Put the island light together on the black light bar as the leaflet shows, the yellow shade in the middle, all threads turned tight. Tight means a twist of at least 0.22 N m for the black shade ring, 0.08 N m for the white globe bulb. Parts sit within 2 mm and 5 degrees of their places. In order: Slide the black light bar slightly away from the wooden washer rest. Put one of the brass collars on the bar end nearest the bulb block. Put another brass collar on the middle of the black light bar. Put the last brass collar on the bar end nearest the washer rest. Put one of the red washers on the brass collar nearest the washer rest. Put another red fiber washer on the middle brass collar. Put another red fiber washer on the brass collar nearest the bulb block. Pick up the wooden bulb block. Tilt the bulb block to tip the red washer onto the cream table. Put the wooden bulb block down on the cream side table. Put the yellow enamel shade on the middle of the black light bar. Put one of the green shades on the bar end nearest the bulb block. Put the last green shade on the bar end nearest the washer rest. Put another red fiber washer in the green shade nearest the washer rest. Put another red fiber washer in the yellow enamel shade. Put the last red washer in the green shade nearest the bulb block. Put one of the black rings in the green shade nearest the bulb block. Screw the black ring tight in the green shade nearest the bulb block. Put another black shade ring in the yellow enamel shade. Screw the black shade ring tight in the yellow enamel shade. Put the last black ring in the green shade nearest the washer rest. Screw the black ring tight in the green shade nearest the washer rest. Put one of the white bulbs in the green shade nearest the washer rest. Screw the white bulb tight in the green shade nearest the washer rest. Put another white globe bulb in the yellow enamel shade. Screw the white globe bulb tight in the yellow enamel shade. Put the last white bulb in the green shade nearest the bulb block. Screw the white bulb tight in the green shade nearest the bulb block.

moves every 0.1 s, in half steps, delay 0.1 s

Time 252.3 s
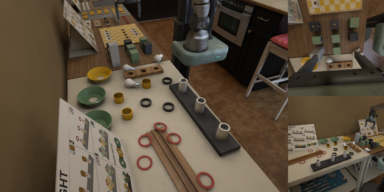C541 R477592522500600500596500530110e564514536

hold
R507502488500498500500
R519506467500494500500
R536512441500488500500
R550518418500480500460
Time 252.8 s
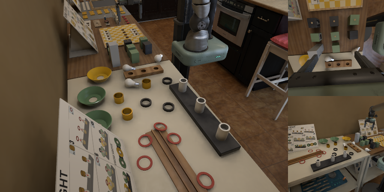C541 R481594514500600500594500534110e566513535

R557520405500476500460
R559520400500476500460
R561520398500474500482
R563522397500472500500
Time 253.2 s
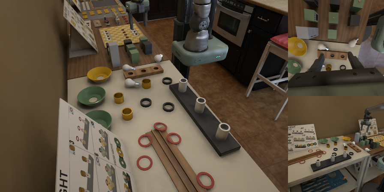C541 R494599492500600500586500552070e571513532

R563522399500470500500
R561520400498468499500
R561520398498468499500
R561522398500468500500
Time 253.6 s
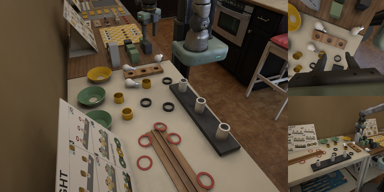C541 R508603469500600500571500571056e569513528

R561522398500468500500
R561522398499468498500e463512467
R561520398498468499500e459514460
R559520400498468501500e461518453
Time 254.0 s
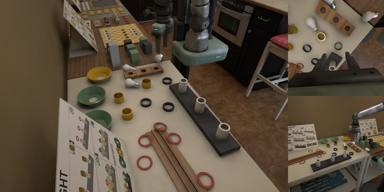C541 R522608446500600500551500586056e561516520

R561522398500468500500
R561522398500470500500
R561522398498470501500
R561522400498470501500
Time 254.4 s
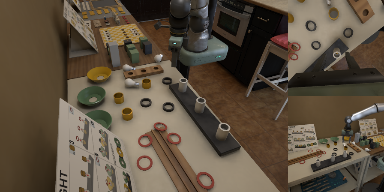C541 R535613423500600501528499596056e553522506

R561522398498472501500
R561520398500472500500
R560520402500474500500
R555524406498478499500
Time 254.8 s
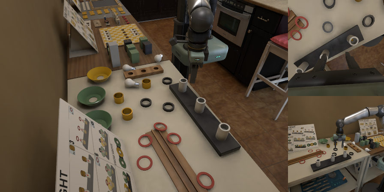C541 R549618401500600501507499600056e551533487

R543528428498482499500
R523536459498486501500
R510528484498492501500
hold
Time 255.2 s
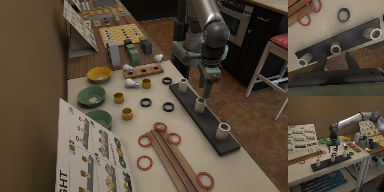C541 R555624390500600500496500600056e551540477

R500502500
R500500500500500500500
hold
hold
R498512501
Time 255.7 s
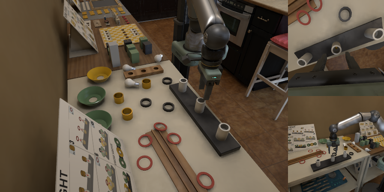C541 R555625390500600500496500600056e551541477

R494532502
R492544502
R496544499
R500542500
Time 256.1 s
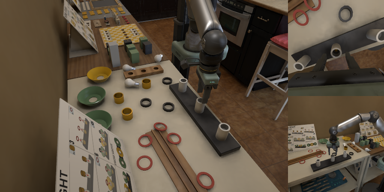C541 R554632390500600500496500600056e550543475

R500540500
R500526500
hold
R500502500
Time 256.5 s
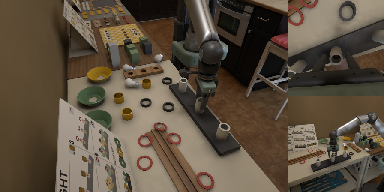C541 R554639390500600500496500600056e549545473

R500500500500500500470
hold
hold
hold
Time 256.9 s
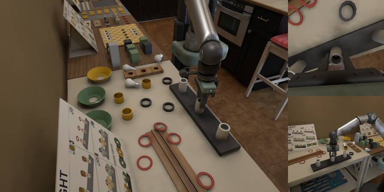C541 R554639390500600500496500600038e549545473

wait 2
R501492502
R502484508
R508482520500502500500e496482520
R512484532500504500500
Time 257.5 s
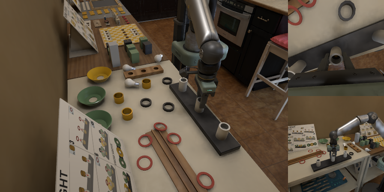C541 R555638392500600500497500600038e549543475

R508490527498504501500
R505488517500502500500
R502492508
R501498502500500500500
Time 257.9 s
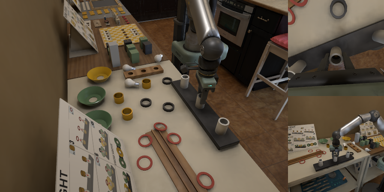C541 R557638397500600500499500600038e549540478

R500500500
hold
hold
R500490500
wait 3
R501500502500500500518
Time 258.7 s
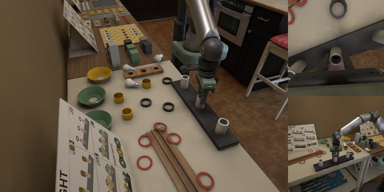C541 R557639396500600500499500600038e549540478

hold
hold
hold
R500494500
R500472500
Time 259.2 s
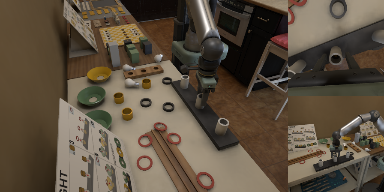C541 R557639397500600500499500600056e549540478

R495450506500504500500
R480434517500510500500
R456438532500518500500
R428470553500526500500
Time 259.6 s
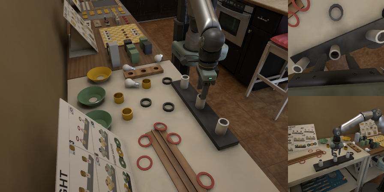C541 R553627399500600500504500600056e550534485

R410502569500530500506
R405514573500532500500
R406516575502534499500
R405516573502536499500
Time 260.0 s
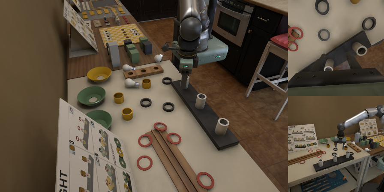C541 R534627414500600499528501596062e546529496

R403516574500536500500
R405514573500534500500
R407514572500532500500
R410518569500530500500e472500532
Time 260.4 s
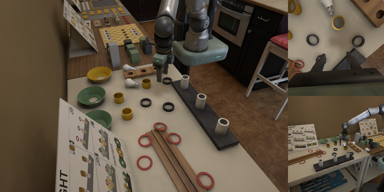C541 R513630431500600500553500585062e542527505

R424522559500526500500
R452530536500518500500
R479530515501512502500
R494516506
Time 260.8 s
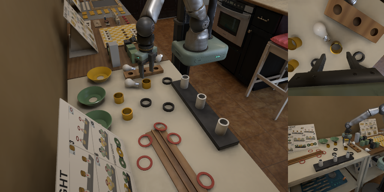C541 R499636442500600499567500574062e537528507

hold
R500500500
hold
R500506500
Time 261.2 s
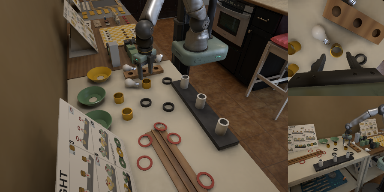C541 R498637442500600500568501574062e537528507

R502520499502500499500
R502534499
R502538499
R500534500
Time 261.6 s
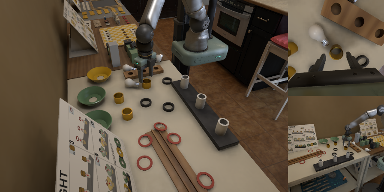C541 R499643442500600500568500574062e535531505

R500526500
R500518500
hold
hold
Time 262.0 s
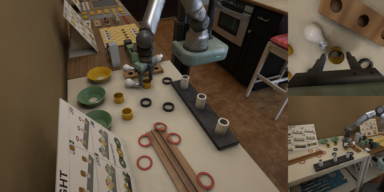C541 R499648442500600500568500574062e534532503

R500500500499500498477
hold
R500500500500500500500
hold
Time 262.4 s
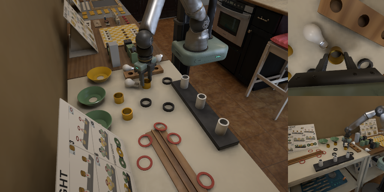C541 R499648442500600500568499574046e533532503

hold
hold
R499474498500500500490
R506446498500498500500
R528426496500494500500
